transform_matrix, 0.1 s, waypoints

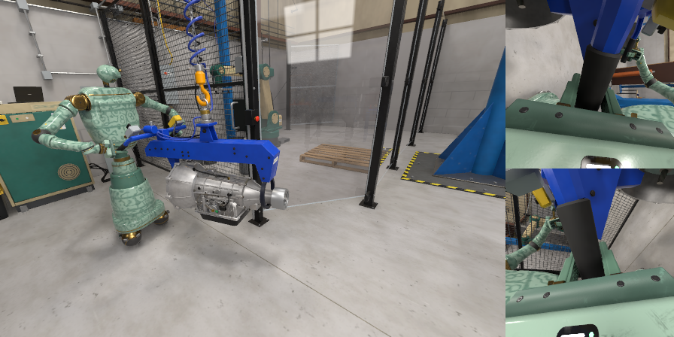R 391 -207 208, 20 94 -26, 47 -33 -82, 33. L 396 213 208, 18 -90 -40, -44 -44 78, 33. Base. Camera 1798 -1112 538, -41 85 -34, 91 42 -5
right matrix: 0.857 0.474 0.203 0.391 -0.041 -0.331 0.943 -0.207 0.514 -0.816 -0.264 0.208; gripper: 0.033
left matrix: 0.878 -0.442 0.185 0.396 -0.034 -0.442 -0.896 0.213 0.478 0.780 -0.403 0.208; gripper: 0.033
base: 0.000 0.000 0.000

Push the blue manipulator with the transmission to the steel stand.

right matrix: 0.861 0.461 0.215 0.395 -0.054 -0.337 0.940 -0.207 0.506 -0.821 -0.265 0.208; gripper: 0.000
left matrix: 0.881 -0.439 0.180 0.398 -0.039 -0.444 -0.895 0.215 0.472 0.781 -0.408 0.209; gripper: 0.000
base: 0.004 -0.002 0.000
